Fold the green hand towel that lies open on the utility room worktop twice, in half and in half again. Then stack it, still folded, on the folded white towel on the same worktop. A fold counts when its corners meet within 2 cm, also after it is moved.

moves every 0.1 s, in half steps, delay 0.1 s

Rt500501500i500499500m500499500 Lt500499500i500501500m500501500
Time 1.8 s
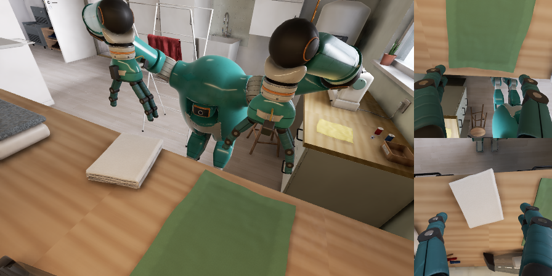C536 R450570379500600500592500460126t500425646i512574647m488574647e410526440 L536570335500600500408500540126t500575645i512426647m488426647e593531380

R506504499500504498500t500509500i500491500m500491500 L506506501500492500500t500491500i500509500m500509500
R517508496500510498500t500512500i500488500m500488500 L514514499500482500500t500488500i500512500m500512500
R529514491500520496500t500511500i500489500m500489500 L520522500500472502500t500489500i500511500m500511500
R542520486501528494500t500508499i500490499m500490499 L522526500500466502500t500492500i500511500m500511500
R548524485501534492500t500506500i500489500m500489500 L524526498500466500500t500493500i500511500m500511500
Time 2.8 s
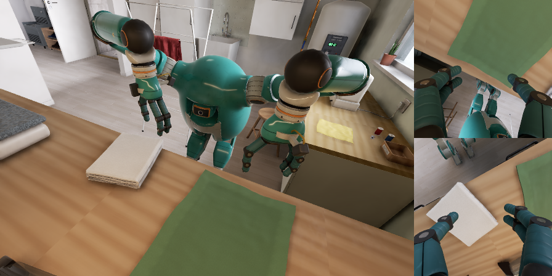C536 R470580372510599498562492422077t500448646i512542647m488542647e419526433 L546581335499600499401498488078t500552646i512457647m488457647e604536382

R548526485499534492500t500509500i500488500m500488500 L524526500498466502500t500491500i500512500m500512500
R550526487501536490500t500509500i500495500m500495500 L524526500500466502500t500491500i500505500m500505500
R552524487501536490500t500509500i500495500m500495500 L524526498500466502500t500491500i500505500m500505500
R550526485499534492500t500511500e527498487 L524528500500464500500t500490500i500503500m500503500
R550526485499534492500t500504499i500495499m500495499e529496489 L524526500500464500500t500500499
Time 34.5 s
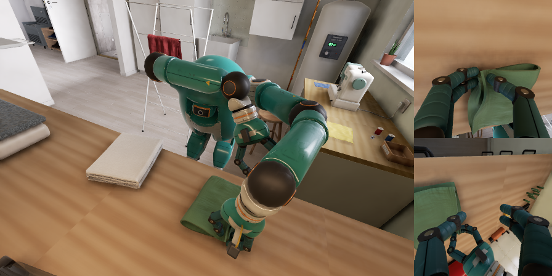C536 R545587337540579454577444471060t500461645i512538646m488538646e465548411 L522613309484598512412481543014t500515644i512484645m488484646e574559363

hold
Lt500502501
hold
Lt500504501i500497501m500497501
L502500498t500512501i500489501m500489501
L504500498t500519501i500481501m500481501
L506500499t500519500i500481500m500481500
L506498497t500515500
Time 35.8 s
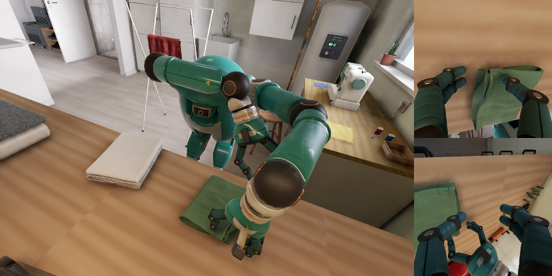C536 R545587337540579454577444471060t500461645i512538646m488538646e465548411 L524611307484598512412481543061t500540646i512462646m488462647e574558363

L504466496
L504464496
L504472498
hold
L500498500
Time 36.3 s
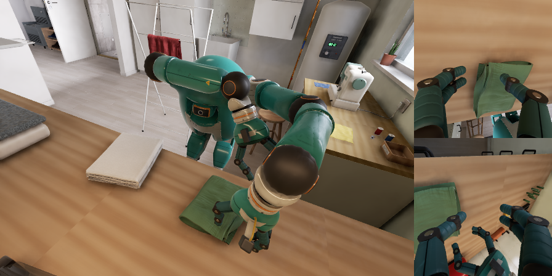C536 R545587337540579454577444471060t500461645i512538646m488538646e465548411 L525603307484598512412481543061t500540646i512462646m488462647e573555363

hold
hold
L491496507500500502500
L476488520499498506500
L461484528497498508500
L448488535497500506500e508486505
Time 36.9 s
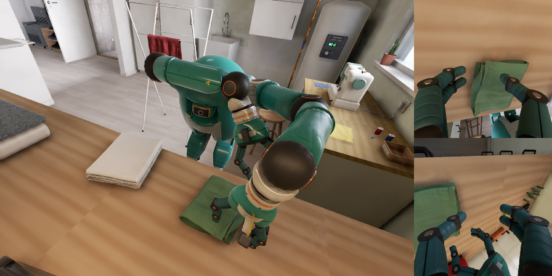C536 R545587337540579454577444471060t500461645i512538646m488538646e465548411 L522601310481598511412478543061t500540646i512462646m488462647e575554364

L447498531498500504500e498486504
R500500500 L451512523e490496499
L471524513e492510495
L494534501e502516496
L511526495
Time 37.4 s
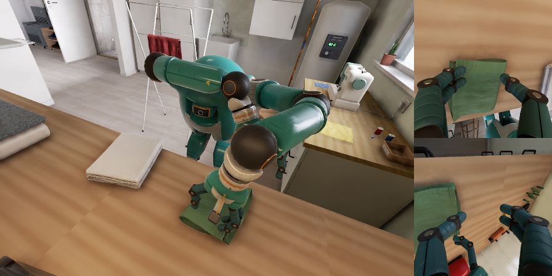C536 R545587337540579454577444471060t500461645i512538646m488538646e465548411 L510604316479597510413477543061t500540646i512462646m488462647e575554364

L517504494
L521480492
L531460489
L536456485
L534466485
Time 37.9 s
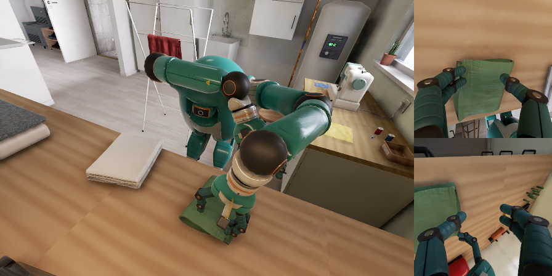C536 R545587337540579454577444471060t500461645i512538646m488538646e465548411 L515602314479597510413477543061t500540646i512462646m488462647e577553364

L523480490
hold
hold
hold
Le498490502
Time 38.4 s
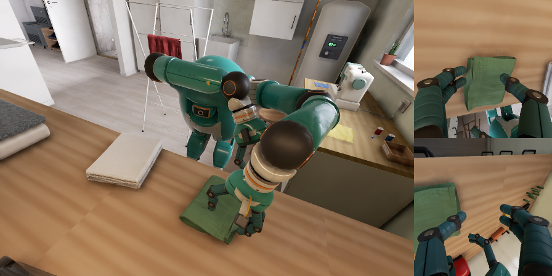C536 R545587337540579454577444471060t500461645i512538646m488538646e465548411 L520597312479597510413477543061t500540646i512462646m488462647e577551365

hold
Le497482506
Le495476508
L500498500e493478505
R500500504500502500500t500497500i500503500m500503500 L499500508500500498500t500507500i500493500m500493500e501482508
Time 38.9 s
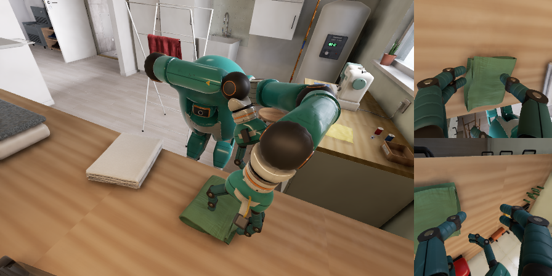C536 R545588337540579454577444470060t500461645i512538646m488538646e465548411 L520597312479597510413477543061t500540646i512462646m488462647e577547366

R500502516500506498500 L500508524497500494500t500512500i500488500m500488500e518490506
R503504534499512494500 L497512546493500487500e533486513
R503508555495520487500 L495518570490500479500e534476519
R501514572495526485500 L494522580488500477500
R500516580496528483500 L495526570490500479500
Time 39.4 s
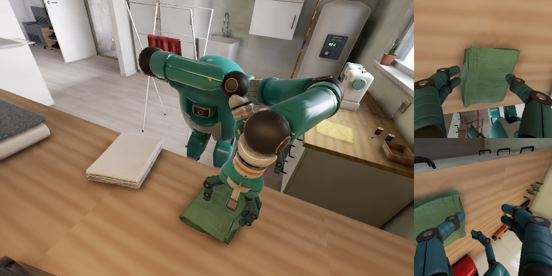C536 R546589344539577449571440465065t500458645i512540646m488540646e459543413 L520599321489599505411488544083t500551646i512451647m488451647e582543369

R502516581496530483500e489448525 L497530548495500485500
R504518581498530484500e502458522 L498538522499500494500
R504518583498530484500e503488506 L499540506500498498500
R502516583496532481500e508506497 L502538502500496500500
R502514581496532481500e522500500 L504528502500490500500
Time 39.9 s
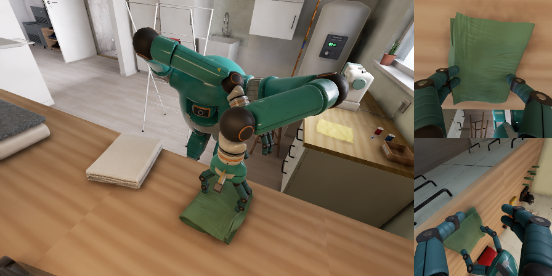C536 R546593366534568435550428451065t500458645i512541646m488540646e456533417 L520608332500600500410500544084t500551646i512450646m488450647e584542370

R504516579496530483500e532508497 L508514503500476500500
R506514579496530483500e539520492 L510506505500466502500
R503514573496528483500 L511504507502464500500
R502512560497524488500 L513502507502462500500
R502508540499516492500 L513502507500462500500
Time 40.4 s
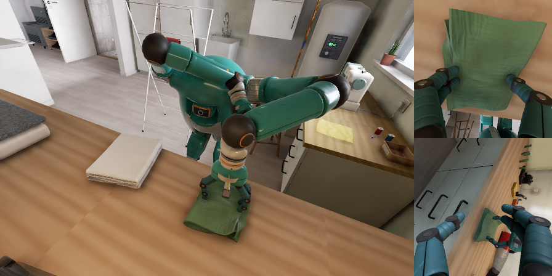C536 R547596387525559423522419445065t500458645i512541646m488540646e464536416 L522612333500600500402500522084t500551646i512450646m488450647e586542371

R502506522498510496500 L513502507500462500500t500500499
L512502505500462500500
R500500502 L512502505500462500500e509492507
R500500500 L511502507500464500500m500499500e509492507
L511502507500464502500e511496507
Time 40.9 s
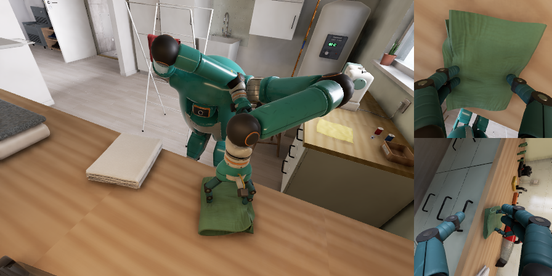C536 R547597393521557420514418445065t500458645i512541646m488540646e470536417 L525612335501600499401501483084t500551645i512451646m488450647e589541373

L511504507500462502500i500499500
L511502507502462500500t500499501
L511502507502464500500i500498501
L511502507500462500500
L511502507500462502500
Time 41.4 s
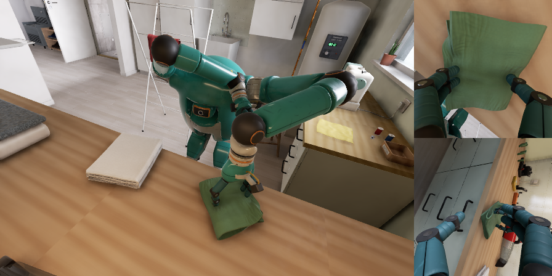C536 R547597393521557421514418445065t500458645i512541646m488540646e470536417 L528612337500600500412500453084t500551645i512450647m488450647e592540374

L513502507500462502500
L513502507500464500500i500499500
L512502505500464500500e507492507
L512502505500462500500t500501500
L511502507500462500500i500498499
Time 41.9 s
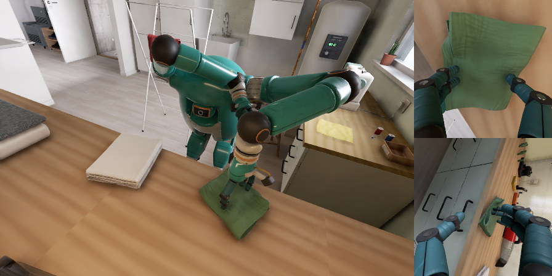C536 R547597393521557421514418445065t500458645i512541646m488540646e470536417 L531612338500600500433500426083t500550646i512450647m488450646e595540376

L515504510500462500500
L517502510500462502500
L517502512500464502500
L517502512500464500500e521512506
L517502510500462500500
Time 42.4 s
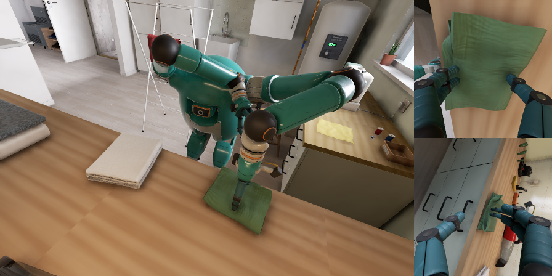C536 R547597393521557421514418445065t500458645i512541646m488540646e470536417 L535612341500600500463500407084t500551646i512450646m488450646e599539378

L519504510500462500500
L517502510500464500500m500500501
L517502510500464500500
L517502510500462500500
L519502512500462500500
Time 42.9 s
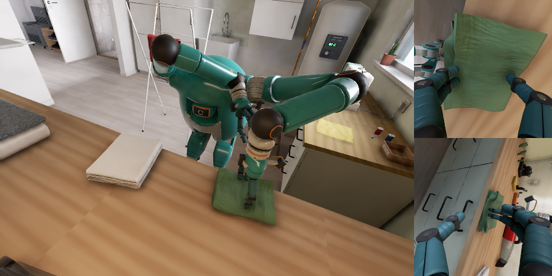C536 R547597393521557421514418445065t500458645i512541646m488540646e470536417 L540612344500600500502500400084t500551646i512450646m488450647e605542381

L519502512500464498500t500500499m500501499
L517502510500464498500
L515500510500464500500i500498501
L513490507498470500500
L510470503498484500500
